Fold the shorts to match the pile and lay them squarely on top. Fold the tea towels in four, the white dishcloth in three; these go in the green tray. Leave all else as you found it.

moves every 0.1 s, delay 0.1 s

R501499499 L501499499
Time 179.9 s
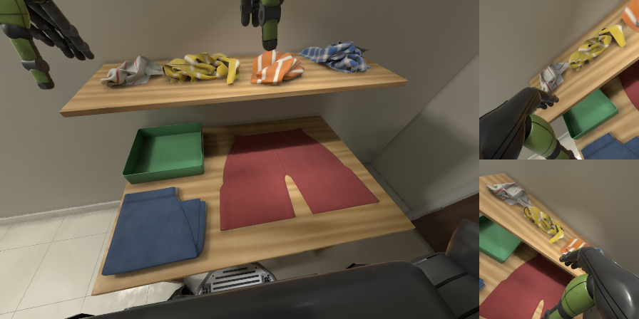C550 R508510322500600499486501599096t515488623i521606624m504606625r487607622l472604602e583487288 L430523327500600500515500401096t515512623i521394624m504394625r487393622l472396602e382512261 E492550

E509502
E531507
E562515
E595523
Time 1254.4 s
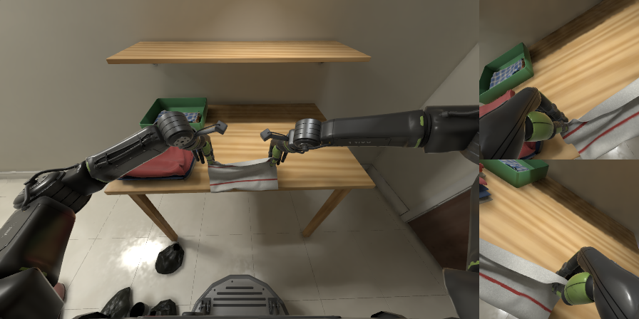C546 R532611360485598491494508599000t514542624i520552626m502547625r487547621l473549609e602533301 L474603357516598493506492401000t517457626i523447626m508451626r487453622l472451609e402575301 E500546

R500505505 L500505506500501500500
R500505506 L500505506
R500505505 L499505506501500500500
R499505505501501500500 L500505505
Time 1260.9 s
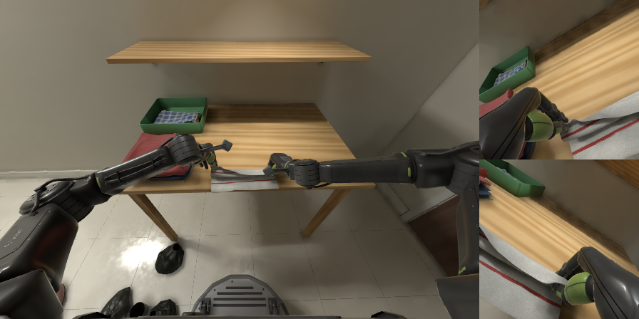C546 R533625359482597519490479597000t514542624i520552626m502547625r487547621l473549609e608551299 L476612359516599503510501401000t517457626i523448626m508451626r487453622l472451609e402579300 E500546

L500498511493500499500
L500499510494500500500
L499499509494500500500
L499500508495500499500
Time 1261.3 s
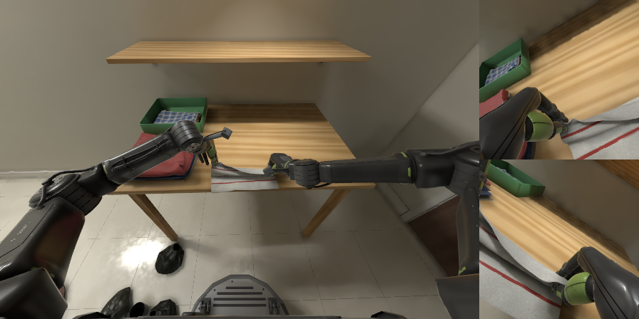C546 R533625359482597519490479597000t514542624i520552626m502547625r487547621l473549609e608551299 L476612364516598492510490401000t517457626i523448626m508451626r487453622l472451609e406577303 E500546

L500502507496500499500
L500504507497500500500
L500506506497500500500
L500506505497500499500
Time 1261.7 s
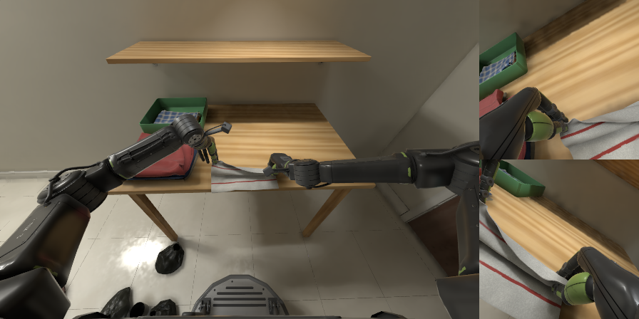C546 R533625359482597519490479597000t514542624i520552626m502547625r487547621l473549609e608551299 L476614367517598486510484402000t517457626i523448626m508451626r487453622l472451609e408577304 E500546

L499506505497500499500
L499507505497500500500
L500506504498500500500
L500503502499500500500
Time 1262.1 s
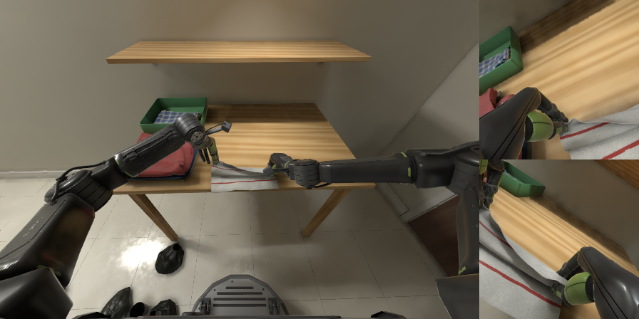C546 R533625359482597519490479597000t514542624i520552626m502547625r487547621l473549609e608551299 L476617369518597482509480402000t517457626i523448626m508451626r487453622l472451609e410578305 E500546

hold
hold
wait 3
R499498501499500500500 L500500500499500500500
R499496502497500499500 L500501501
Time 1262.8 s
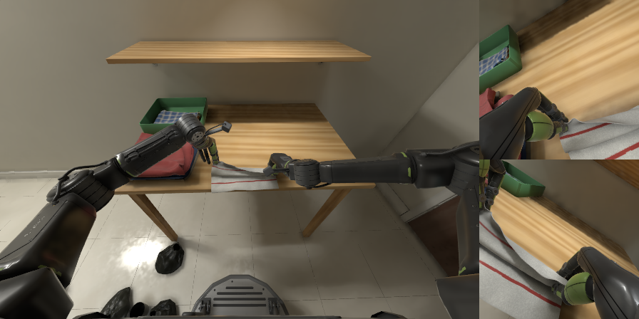C546 R533625359482597518490480597000t514542624i520552626m502547625r487547621l473549609e608550299 L475617370518597481509479403000t517457626i523448626m508451626r487453622l472451609e411578305 E500546

R500495503496500499500 L500501502498500500500
R500496503495500500500 L499501502
R499496503495500500500 L500501502498500499500
R499496504495500499500 L500501502
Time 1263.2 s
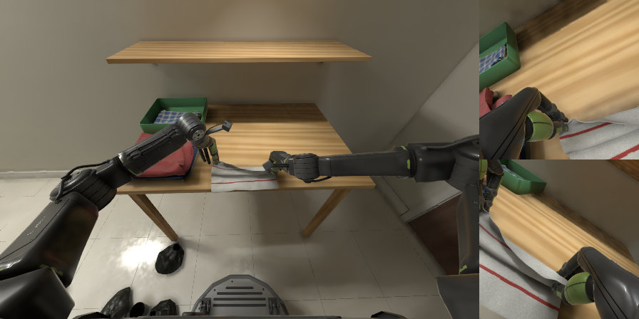C546 R533623360483598512491486599000t514542624i520552626m502547625r487547621l473549609e606546300 L475618371518596479509477403000t517457626i523448626m508451626r487453622l472451609e412578306 E500546

R499496504495500499500 L500501502498500500500
R500496504495500499500 L499501502498500500500
R500497505495500499500 L499501502498500500500
R500497505494500499500 L500502503498500500500
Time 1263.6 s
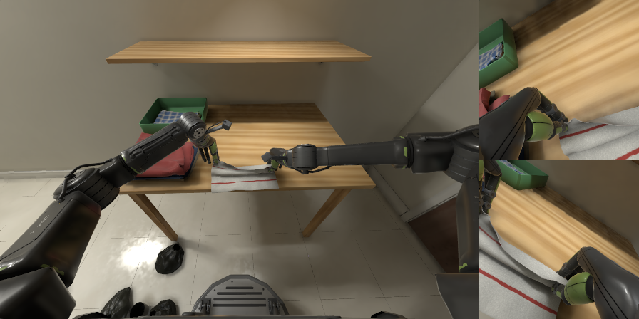C546 R533622362484599504490494599000t514542624i520552626m502547625r487547621l473549609e603542302 L475619372518595476509474404000t517457626i523448626m508451626r487453622l472451609e414578307 E500546

R500497505494500499500 L500502503498500500500
R499497506494500500500 L500502503498500500500
R499498506494500500500e489490506 L499501503498500499500
R500498506494500499500 L499502503498500499500
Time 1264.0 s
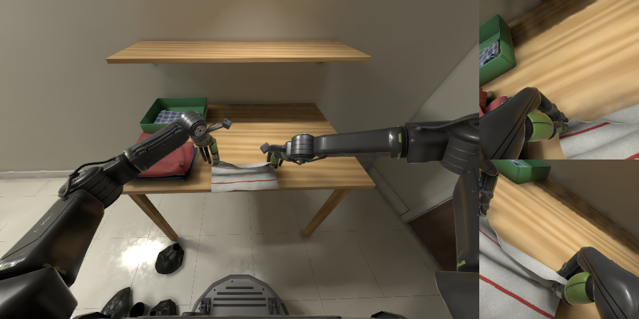C546 R533622364484599494490504599000t514542624i520552626m502547625r487547621l473549609e599538304 L475621373518594472509470405000t517457626i523448626m508451626r487453622l472451609e416578308 E500546

R500498505494500499500 L499502502497500500500
R500499505494500499500 L500502502497499500500
R500499506495500499500 L500501502497500500500
R499500506495500499500 L500501502497500500500
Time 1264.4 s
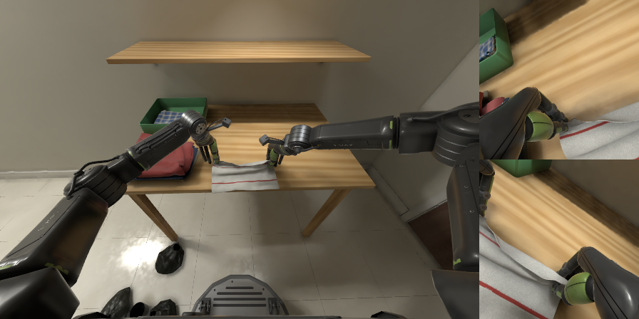C546 R533622367486598485490514599000t514542624i520552626m502547625r487547621l473549609e595537307 L475622375519593468509466406000t517457626i523448626m508451626r487453622l472451609e418577309 E500546

R499500505495500500500 L500501502498500500500
R499500505496500500500 L499501502498500500500
R500501504496500499500 L499501502498500500500
R500501504495500499500 L499501502498500499500
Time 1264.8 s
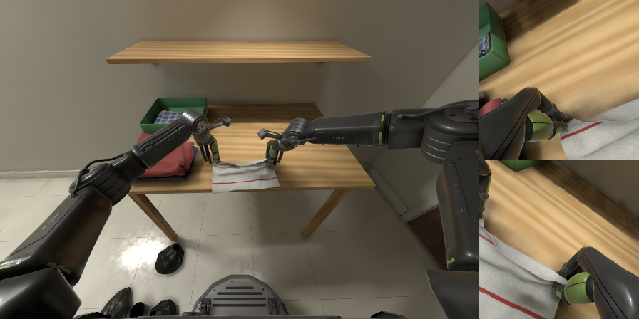C546 R533623369486597478491521597000t514542624i520552626m502547625r487547621l473549609e592538308 L475623376519592465509462408000t517457626i523448626m508451626r487453622l472451609e420577310 E500546

R500501505496500500500 L500501502498500499500
R500501504497500500500 L500500501498500500500
R500500502498500500500 L500500500
hold
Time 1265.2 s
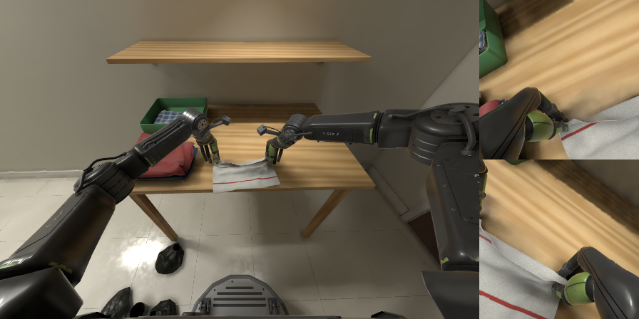C546 R533624371487595472491527596000t514542624i520552626m502547625r487547621l473549609e590540310 L475624377520590462509460409000t517457626i523448626m508451626r487453622l472451609e422577311 E500546

hold
hold
hold
hold
L500496498502500500500
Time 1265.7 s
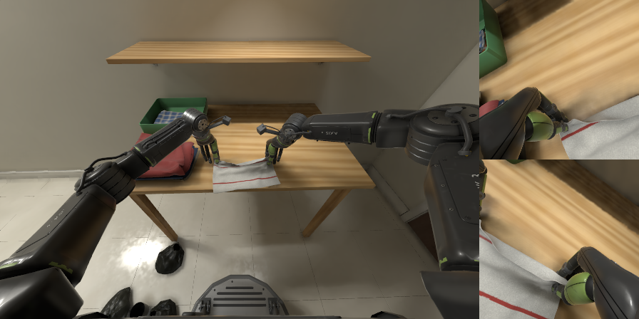C546 R533624371487595472491527596000t514542624i520552626m502547625r487547621l473549609e590540310 L475624377519590462509460409000t517457626i523448626m508451626r487453622l472451609e422577311 E500546

R500498498501500500500 L500494497505500500500
R499497498502500500500 L500494496506500501500
R500497498503500500500 L500494495506500501500
R500497499 L500494495506500500500
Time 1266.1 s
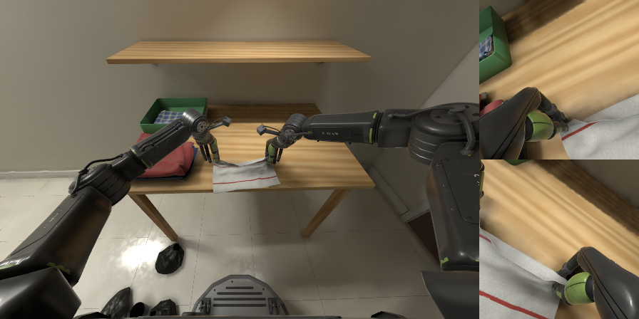C546 R533623371487596474491525596000t514542624i520552626m502547625r487547621l473549609e591540309 L475622376518593470509468406000t517457626i523448626m508451626r487453622l472451609e418577309 E500546

R500497499502500500500e499497500 L500495496506500500500
R500497499502500500500e500496499 L500495496506500501500
R500498498502500500500e501498499 L500494495506500501500
R500497498502500501500e501498499 L500494494507500500500e490499496
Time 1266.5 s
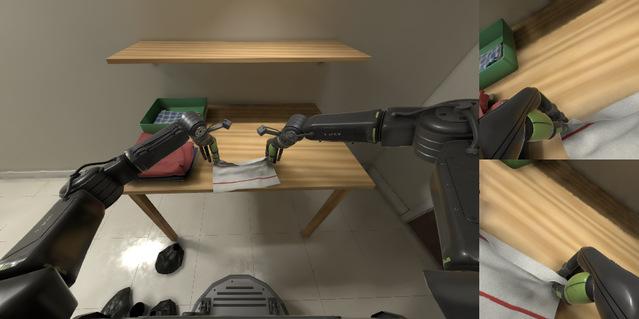C546 R533622371487596477491522597000t514542624i520552626m502547625r487547621l473549609e591538309 L475620375518596479510477403000t517457626i523448626m508451626r487453622l472451609e414578307 E500546

R500497498502500501500e502500499 L500495494507500500500
R500498498503500500500e502500499 L500494495507500501500
R500498498503500500500e501498499 L501494494507500501500
R500497498503500500500 L501495493508500501500
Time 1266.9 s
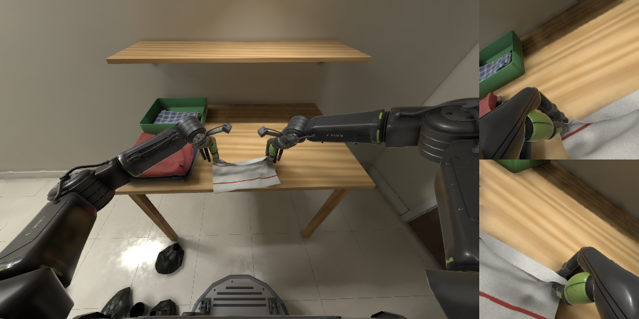C546 R533622371486597481490518598000t514542624i520552626m502547625r487547621l473549609e593537308 L475618373517598490510488401000t517458626i523448626m508451626r487453622l472451609e410578305 E500546

R500497498503500500500 L500495493508500501500
R500497497503500500500 L501494492508500500500
R500497497503500501500e506505498 L500494492508500500500
R500498497503500501500e508507497 L500495492509500501500
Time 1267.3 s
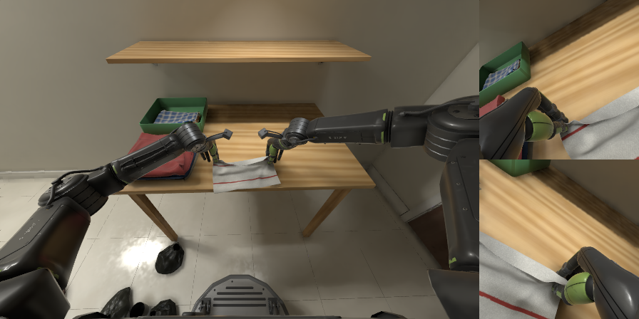C546 R533621370485598485490513599000t514542624i520552626m502547625r487547621l473549609e595537307 L476616371516599502510501400000t517458626i523448626m508451626r487453622l472451609e407580302 E500546

R501498496503500500500e507506497 L501495492509500501500
R501497496504500500500 L501496491508500501500
R500498497504500500500 L501496490508500501500m497510495
R500498497503499501500 L500496490509500501500
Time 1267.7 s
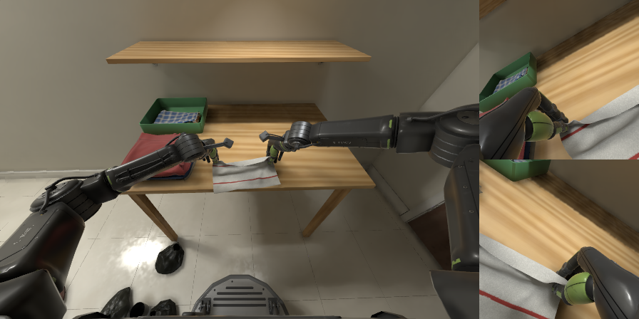C546 R533620370485598491490508599000t514542624i520552626m502547625r487547621l473549609e597538306 L476614368514598516510514401000t516458626i523448626m507451626r487453622l472451609e404581300 E500546

R500499496503500501500 L500497490509500501500
R501499496504500500500 L501497489509500501500
R501498496504500500500 L501498489509500501500
R501498496504500500500 L500498489509500501500
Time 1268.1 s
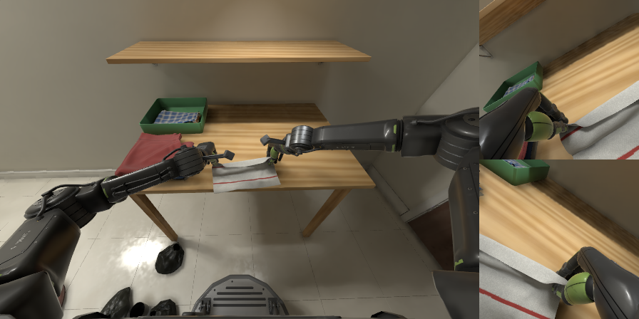C546 R533620369485599496490502599000t514542624i520552626m502547625r487547621l473549609e599539305 L476613364513595529509528405000t515457626i522448626m504453626r487453622l472451609e401584296 E500546

R500498496504500500500 L500499488509500501500
R500499495503500501500 L501499488509500501500e496505493
R501499495503500501500 L501499488509500500500e497505494
R501499495504500500500 L501500488509500500500e497507493
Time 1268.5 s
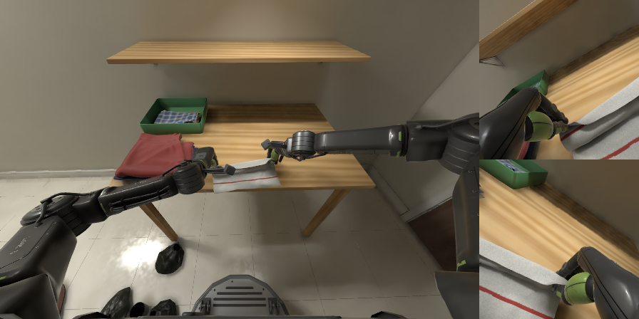C546 R533620367484599501490497599000t514542624i520552626m502547625r487547621l473549609e602540303 L476613360512590542509541409000t515457626i522448626m504453625r487453622l472451609e399587293 E500546

R501500495504500500500 L501502487508500501500
R501500495504500501500 L501502487508500501500
R501501495504500501500 L501504487508500501500
R501500494503500500500 L501504488508500501500
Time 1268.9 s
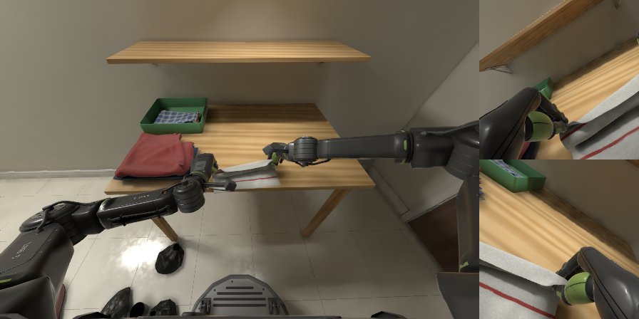C546 R534620366483598507490491599000t514542624i520552626m502547625r487547621l473549609e604542302 L477614355511585552508551414000t515457626i522449626m504453625r487453622l472451609e399590290 E500546

R501500494503500500500 L501504488508500501500
R500501494503500500500 L501505488507499500500
R500501495503500501500 L501506489505500500500
R500501495503500501500 L501506489504500501500
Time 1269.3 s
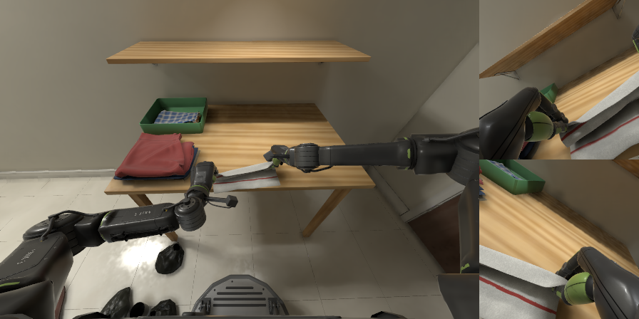C546 R534620364483598512490486599000t514542624i520552626m502547625r487547621l473549609e606545300 L477616350510578561508561421000t515457626i522449626m504453625r487453622l472451609e399595286 E500546

R501502495502500500500 L501507490505500501500e501505495
R501502495502500500500 L501508490505500500500e501505495
R501502495502500500500 L501508491504500500500
R501503495 L501508491
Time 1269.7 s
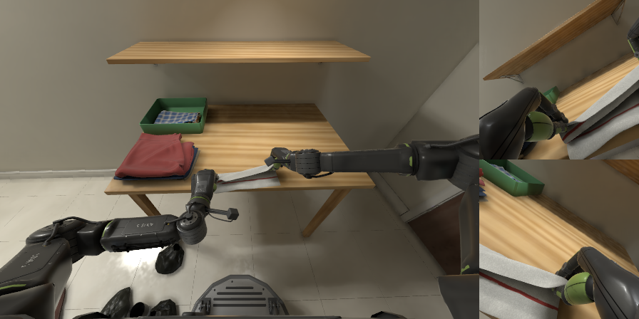C546 R534622362483597515490483598000t514542624i520552626m502547625r487547621l473549609e608548299 L478620346509574567508566425000t515457626i522449626m504453625r487453622l472451609e399598283 E500546

R500503495 L501507492501500500500
R500503496 L500507493
R501503496 L500507494
L500504496
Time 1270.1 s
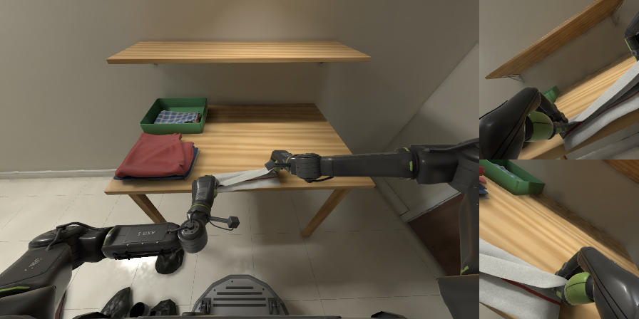C546 R535624360483597515490483598000t514542624i520552626m502547625r487547621l473549609e609549299 L478623343509573567508567426000t515457626i522449626m504453625r487453622l472451609e399600281 E500546

hold
hold
R499498501 L499496502499500500500
R499496504499500500500 L499492506498500500500
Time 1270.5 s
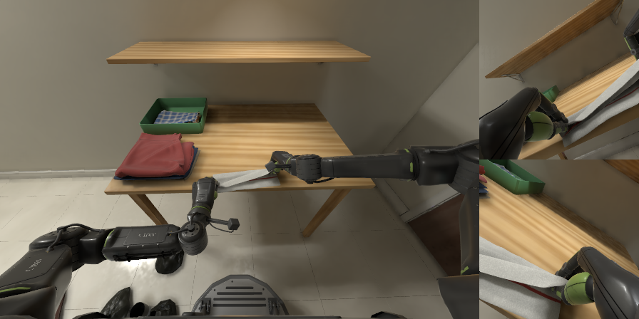C546 R535624361483597515490483598000t514542624i520552626m502547625r487547621l473549609e608549299 L478623343509574567508566425000t515457626i522449626m504453625r487453622l472451609e399600281 E500546

R499494505 L498491508497500500500
R499495504499500500500 L498491508497500500500
R499496505498500500500 L499491509497500500500
R499496505 L499492510496500499500
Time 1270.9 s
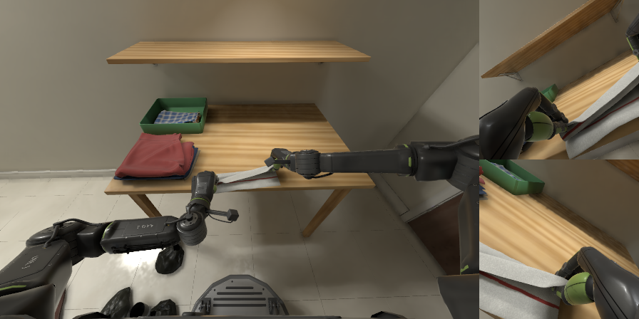C546 R534622363483598513490485598000t514542624i520552626m502547625r487547621l473549609e607547300 L477620347509577563508563422000t515457626i522449626m504453625r487453622l472451609e399597284 E500546

R499497505498500499500 L499493511495500499500
R499498506497500499500 L498494513494500500500e500489510
R498498507 L498494514494500500500e500488511
R499498507498500500500 L498494515494500499500
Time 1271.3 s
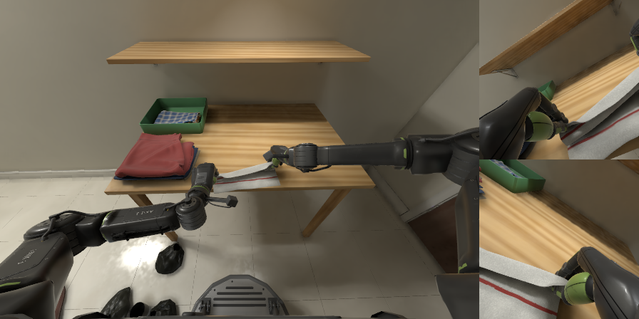C546 R534622366484598510490489599000t514542624i520552626m502547625r487547621l473549609e605545302 L477618353510582556508555417000t515457625i522449626m504453625r487453622l472451609e399593288 E500546

R499498506497500500500 L499495515493500499500
R499497506497500500500 L499496515493500499500
R499498506 L499498515494500499500
R498499505499500500500 L498500514495500500500
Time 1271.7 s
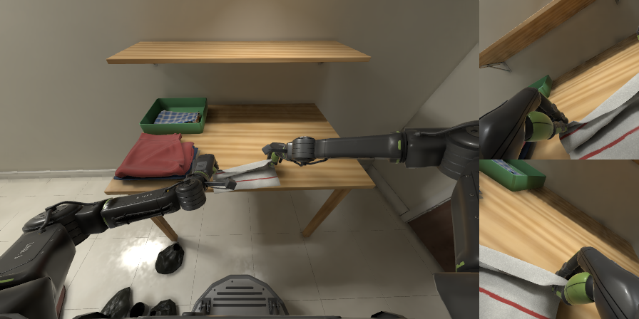C546 R534621369484598505490493599000t514542624i520552626m502547625r487547621l473549609e602543303 L476617360511588547509546412000t515457625i522449626m504453626r487453622l472451609e400590291 E500546

R499500505499500500500e492495505 L498500513497500500500
R499500505499500500500e493494504 L498501512497500499500
R499500504499500500500e495498503 L498502511497500499500
R499501503e496502503 L499502510497500500500
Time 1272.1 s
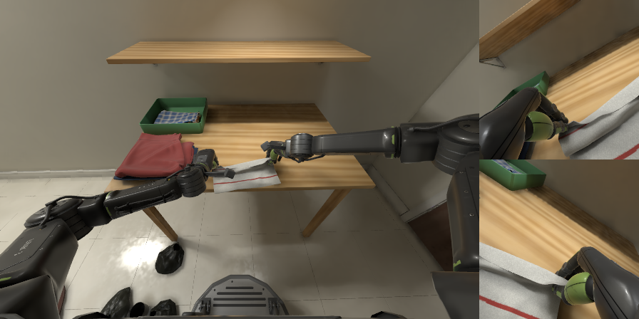C546 R533622371483599503490495599000t514542624i520552626m502547625r487547621l473549609e600541305 L476618366512590542509541409000t515457625i522448626m504453626r487453622l472451609e401588293 E500546

R499501503499500499500e496502503 L499502509497500500500
R499501503e495499503 L499503508497500500500
Re497500502 L500502505
hold
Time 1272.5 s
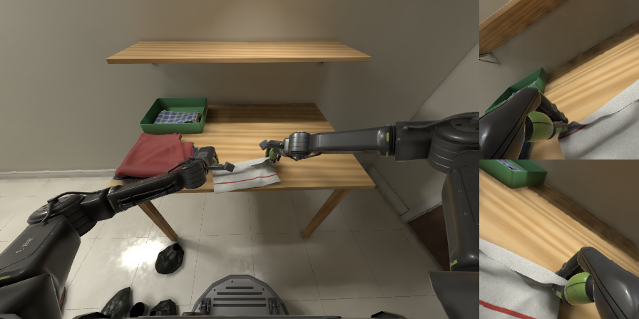C546 R533623372484599502490496599000t514542624i520552626m502547625r487547621l473549609e598542306 L475620369512592538509537408000t515457625i522448626m504453626r487453622l472451609e402587295 E500546

hold
hold
L499499499
hold
hold
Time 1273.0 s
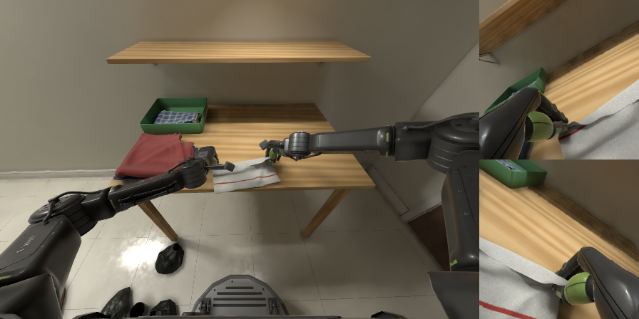C546 R533623372484599502490496599000t514542624i520552626m502547625r487547621l473549609e598542306 L475620369512591539509538408000t515457625i522448626m504453626r487453622l472451609e402587295 E500546

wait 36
L500500495502500500500
R500500499 L501500491504500500500
L501500489506500501500
R500500499501500501500 L501500489506500501500
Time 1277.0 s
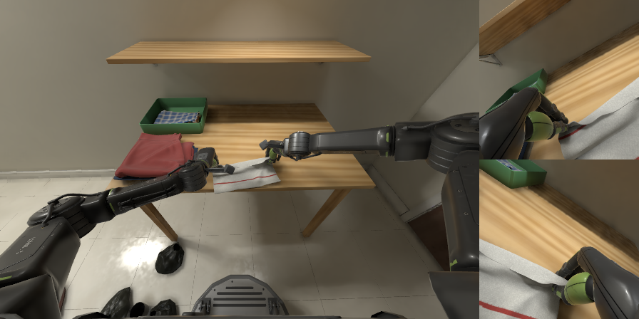C546 R533623372484599502490496599000t514542624i520552626m502547625r487547621l473549609e598542306 L476620367512590542509542409000t515457625i522448626m504453626r487453622l472451609e401589293 E500546

R500500499 L501500488506500500500e498504495
R500501499501500500500 L502500487507500501500
R500501499502500500500 L501500487507500501500
R500500498502500500500 L501501487506500500500
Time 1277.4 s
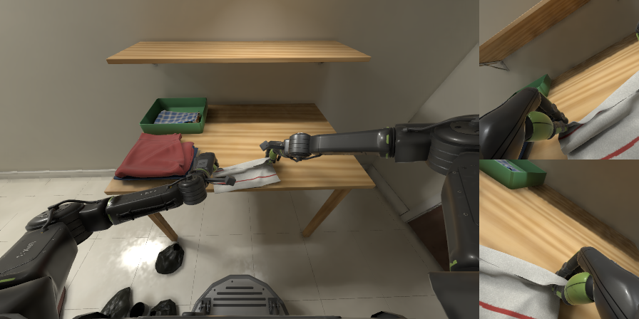C546 R533624372484599504490494599000t514542624i520552626m502547625r487547621l473549609e599544306 L476620362510585551508551414000t515457625i522449626m504453626r487453622l472451609e400592290 E500546

R500500498502500500500 L502501486507500501500
R500500498502500500500 L502501485507500501500
R500500498502500500500 L502502486506500500500
R500501498 L501504488506500500500
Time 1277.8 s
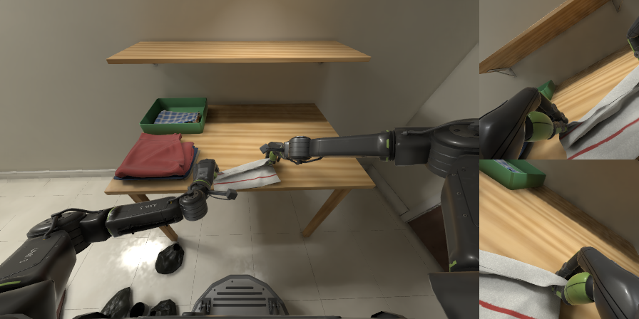C546 R533624372484598507490491599000t514542624i520552626m502547625r487547621l473549609e600545305 L477621357510580560508559420000t515457625i522449626m504453625r487453622l472451609e400596286 E500546

R501501498501500500500 L501505489505500501500e500505495
R501501498 L501505490504500501500e500504496
R500501498502500501500 L501506490504500500500e501506495
L501506491503500500500
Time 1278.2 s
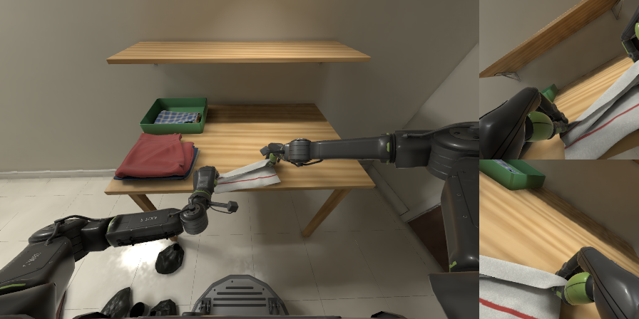C546 R533625372484598508490490599000t514542624i520552626m502547625r487547621l473549609e601546305 L477623352509575565507565424000t515457625i522449626m504453625r487453622l472451609e400598284 E500546

R500500498501500500500 L501505492502500500500
R500500498501500500500 L500505493
R500500499501500500500
hold
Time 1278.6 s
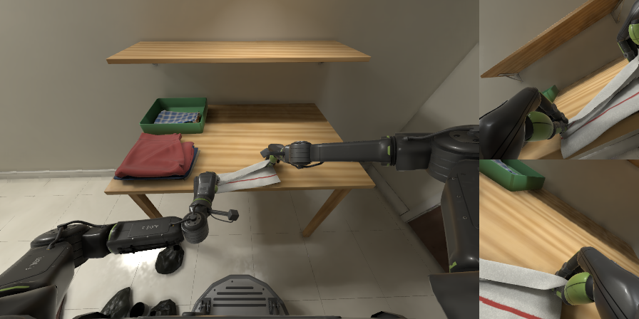C546 R533626371483598510490488599000t514542624i520552626m502547625r487547621l473549609e601547305 L478625349509573567507567426000t515457625i522449626m504453625r487453622l472451609e400600282 E500546

L500500499
R500499499
hold
hold
hold
L500500499
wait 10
L499495501499500500500
L499490502497500500500
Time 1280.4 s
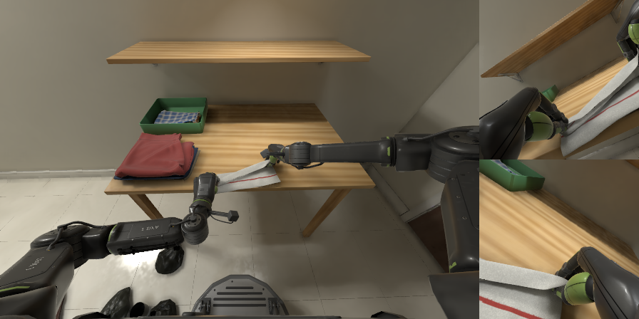C546 R533626372483598511490488599000t514542624i520552626m502547625r487547621l473549609e601547305 L478625349509574567507566426000t515457625i522449626m504453625r487453622l472451609e400599282 E500546

L499487503495500500500
L499486504495500499500
L499486505494500499500
L499486507494500500500
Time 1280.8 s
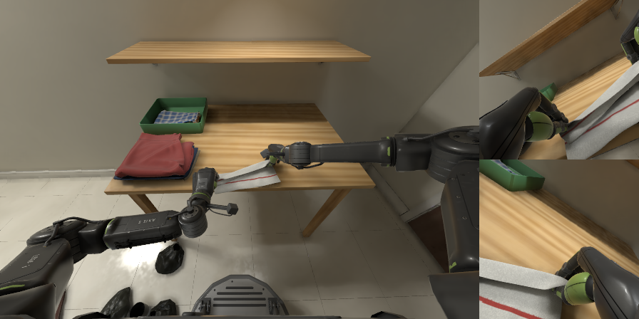C546 R533626371483598511490488599000t514542624i520552626m502547625r487547621l473549609e601547305 L477620351510578561508561421000t515457625i522449626m504453625r487453622l472451609e399596285 E500546

L499485509493500500500
L499485510493500499500e500486512
L499487512493500499500e501486512
L499490513492500499500e502488511
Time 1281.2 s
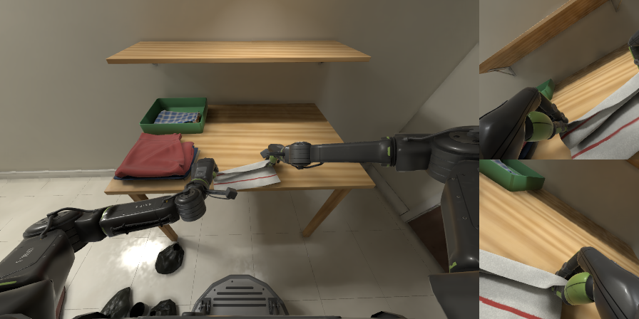C546 R533626371483598511490488599000t514542624i520552626m502547625r487547621l473549609e601547304 L477615355511585552509552415000t515457625i522449626m504453626r487453622l472451609e399591290 E500546

L500493513493500499500e503490510
L499496513494500499500
L499497513494500500500
L499498512494500500500
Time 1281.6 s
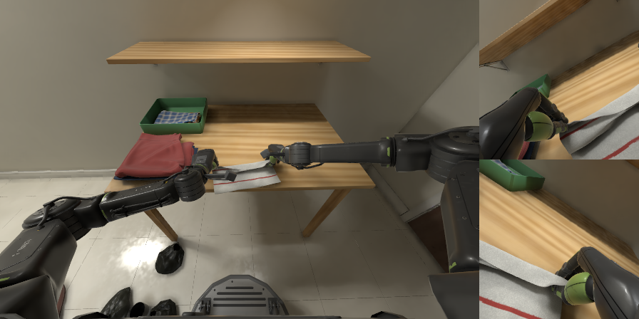C546 R533626371483598511490488599000t514542624i520552626m502547625r487547621l473549609e601547304 L476613361512590543509542410000t515457625i522448626m504453626r487453622l472451609e400587294 E500546

L500498512495500499500
L500498511496500499500
L500498506497500500500
hold
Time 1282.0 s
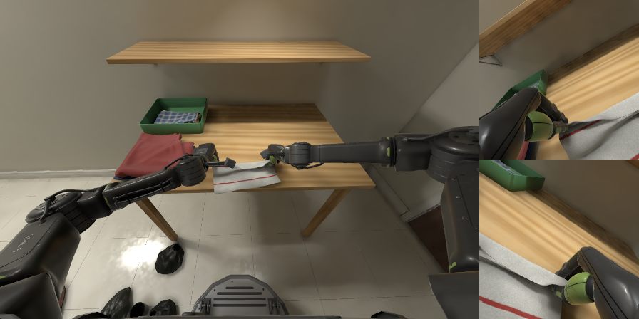C546 R533626371483598511490488599000t514542624i520552626m502547625r487547621l473549609e601547304 L476613366512593536509535407000t515457625i522448626m504453626r487453622l472451609e402585296 E500546

hold
L499499499
hold
hold
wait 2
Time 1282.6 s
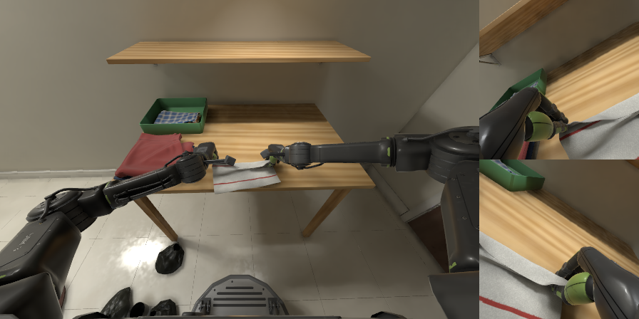C546 R533626371483598511490488599000t514542624i520552626m502547625r487547621l473549609e601547304 L476613366512593535509534407000t515457625i522448626m504453626r487453622l472451609e402585296 E500546

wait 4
Lt503471487i497517493m501506496r500499500l500499500
Lt501487494i498505497m500497498r500492500l498493501
Lt500507498i499491500m499486500r499485500l499485501
Lt500516499i500485499m499483500r500483501l500482500
Lt501518499i500485498m500483500r501490499l501489499
Li500489499m500490500r501493500l501494499
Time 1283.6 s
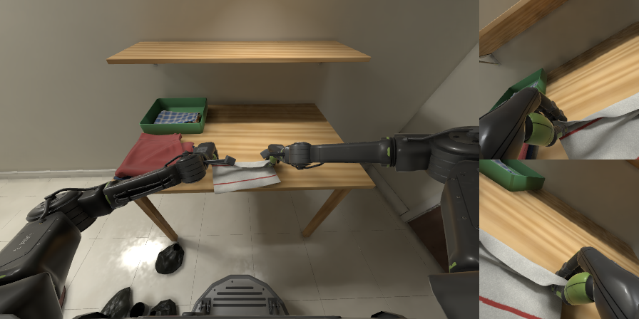C546 R533626371483598511490488599000t514542624i520552626m502547625r487547621l473549609e601547304 L476613366512593535509534407012t515466624i521439626m504439625r487438622l471435610e402585296 E500546

Lt500505500i500497500m500496500l501497499
Lt500500501m500500501r500497500l501498500
hold
Lt500499500
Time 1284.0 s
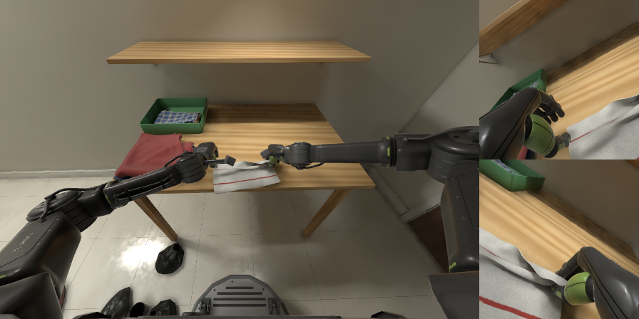C546 R533626371483598511490488599000t514542624i520552626m502547625r487547621l473549609e601547304 L476613366512593535509534407027t515474624i521433625m504433625r488433622l472431609e402585296 E500546

hold
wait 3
L500501500
L501504501
L501506500
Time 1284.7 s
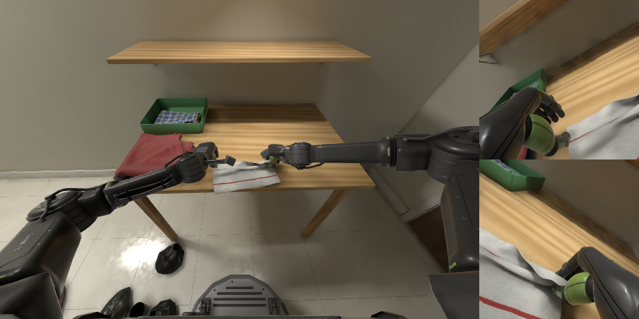C546 R533626371483598511490488599000t514542624i520552626m502547625r487547621l473549609e601547304 L476614367512593535509534407026t515473624i521433625m504433626r488433621l473431609e402586296 E500546

L501507498
L501508496
L501508495
L501508495
